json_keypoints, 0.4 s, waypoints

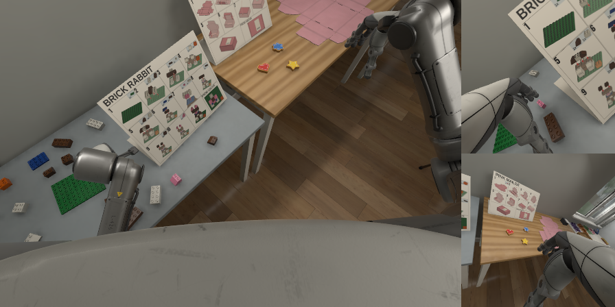R 591 -386 352, 0 1 -100, 100 -2 0, 104, tips 9 -10 133, 25 112 135, 7 113 135, -11 113 131. L 429 350 95, -1 0 -100, -77 -64 0, 104, tips 9 10 133, 25 -112 135, 6 -113 135, -11 -113 131. Base. Head -4 63. Camera 122 -11 756, 44 -2 -90, -6 -100 0
{"right": {"points": [591.1, -387.2, 471.5, 528.8, -385.2, 351.8, 652.5, -387.7, 351.3], "thumb": [8.7, -10.2, 133.0], "index": [24.9, 112.3, 134.9], "middle": [6.5, 112.7, 135.3], "ring": [-11.4, 113.1, 131.3]}, "left": {"points": [429.7, 350.3, 215.3, 381.4, 310.9, 95.6, 476.5, 390.0, 95.1], "thumb": [8.8, 9.9, 133.1], "index": [24.9, -112.4, 134.9], "middle": [6.5, -112.6, 135.3], "ring": [-11.4, -113.3, 131.3]}, "base": [0.0, 0.0, 0.000], "head": [-0.063, 1.104]}

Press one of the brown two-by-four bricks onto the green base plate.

{"right": {"points": [587.7, -381.5, 475.3, 525.8, -380.3, 355.3, 649.4, -382.7, 355.2]}, "left": {"points": [426.6, 354.9, 215.0, 378.8, 314.9, 95.3, 474.0, 393.9, 94.8]}, "base": [-1.3, 0.8, 0.001]}
